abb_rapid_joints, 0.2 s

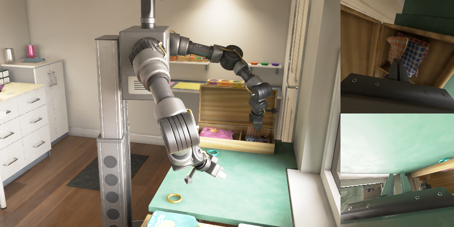R joints 42 62 -119 123 35 -25 44, 360 -237 89, 60 51 -62, -64 77 0, 18. L joints 82 5 -131 60 -73 -12 -38, 611 285 98, 16 53 -83, -14 -82 -55, 2. Torso joints 803. Base. Camera 209 -1473 742, -4 95 -31, 100 4 1
T_ROB_R: MoveAbsJ [42.2,61.7,-119.2,122.7,34.6,-25.5,43.8], vmax, fine, tool0;
T_ROB_R: g_MoveTo 17.7;
T_ROB_L: MoveAbsJ [81.8,4.6,-131.2,59.7,-72.8,-11.8,-38.2], vmax, fine, tool0;
T_ROB_L: g_MoveTo 2.5;
Set_torso [802.9];
Set_base [0.0,0.0,0.0];

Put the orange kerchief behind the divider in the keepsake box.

T_ROB_L: MoveAbsJ [80.8,3.1,-131.4,58.4,-73.2,-11.8,-37.9], vmax, fine, tool0;
T_ROB_L: g_MoveTo 0.0;
Set_base [-0.2,0.0,0.0];
